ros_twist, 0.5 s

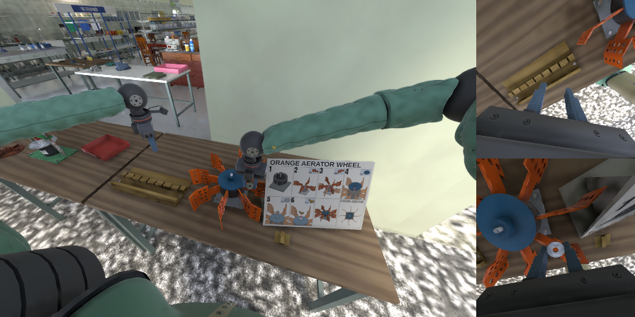R 560 101 176, -1 0 -100, -1 -100 0, 31. L 567 532 283, -1 0 -100, -70 -71 1, 36. Base. Camera 142 30 697, 72 21 -66, 28 -96 0

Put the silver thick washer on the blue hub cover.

right_twist: {linear: {x: 0.098, y: 0.175, z: 0.022}, angular: {x: -0.01, y: -0.01, z: 0.02}}
right_gripper: {position: 0.000}
left_twist: {linear: {x: 0.000, y: 0.000, z: 0.000}, angular: {x: 0.00, y: 0.00, z: 0.00}}
left_gripper: {position: 0.036}
cmd_vel: {linear: {x: 0.000, y: 0.000}, angular: {z: 0.000}}
